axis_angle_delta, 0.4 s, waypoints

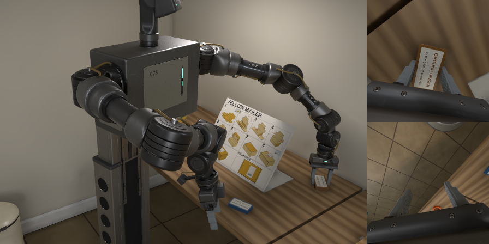R 427 -93 160, 21 12 -97, -50 87 0, 74. L 524 567 17, 5 -8 -99, -85 -52 0, 54. Base. Camera 933 -870 887, -58 70 -41, 76 65 3

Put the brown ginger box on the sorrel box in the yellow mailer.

right position: 0.0 0.0 0.0
left position: 0.1 -0.1 2.9; gripper: 5.0
base: 0.0 0.0 0.0
